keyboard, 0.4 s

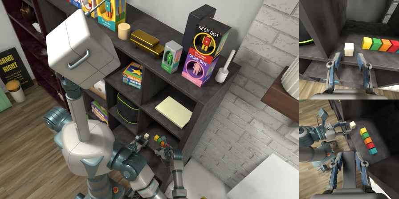R 195 1257 628, -28 81 51, 88 1 47, 36. L 96 1399 783, 54 38 75, 81 -1 -58, 48. Base. Camera 2209, 8 76 64, 99 -10 0

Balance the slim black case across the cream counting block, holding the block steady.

R> x36 L> d15 f7 w21
